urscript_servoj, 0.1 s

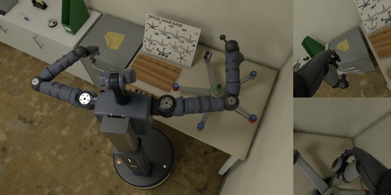R joints 96 85 -79 89 -110 95 -121, 460 -588 1002, -12 20 -97, 51 -82 -24, 46, tips 15 17 124, 24 77 126, 6 79 126, -10 43 56, -22 41 51. L joints 109 80 -96 129 73 -73 49, 461 309 992, 0 0 -100, -100 4 0, 28, tips 16 -17 107, 16 -77 107, 6 -43 74, -10 -40 66, -21 -39 60. Torso joints 619. Base. Camera -484 -318 2300, 45 16 -88, 14 -98 -11
servoj([1.6695, 1.4777, -1.3795, 1.5524, -1.9263, 1.6567, -2.1199]) # right
rq_move(133) # right
set_thumb([0.015, 0.017, 0.124]) # right
set_index([0.024, 0.077, 0.126]) # right
set_middle([0.006, 0.079, 0.126]) # right
set_ring([-0.010, 0.043, 0.056]) # right
set_little([-0.022, 0.041, 0.051]) # right
servoj([1.9015, 1.4035, -1.6760, 2.2474, 1.2814, -1.2668, 0.8521]) # left
rq_move(181) # left
set_thumb([0.016, -0.017, 0.107]) # left
set_index([0.016, -0.077, 0.107]) # left
set_middle([0.006, -0.043, 0.074]) # left
set_ring([-0.010, -0.040, 0.066]) # left
set_little([-0.021, -0.039, 0.060]) # left
set_torso([0.619])
set_base([0.000, 0.000, 0.0000])

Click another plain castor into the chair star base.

servoj([1.6589, 1.4655, -1.3588, 1.3559, -1.9652, 1.6174, -2.2431]) # right
rq_move(173) # right
set_thumb([0.020, 0.065, 0.105]) # right
set_index([0.021, 0.050, 0.118]) # right
set_middle([0.005, 0.052, 0.117]) # right
set_ring([-0.010, 0.042, 0.056]) # right
set_little([-0.021, 0.041, 0.051]) # right
set_thumb([0.015, -0.016, 0.107]) # left
set_index([0.016, -0.077, 0.108]) # left
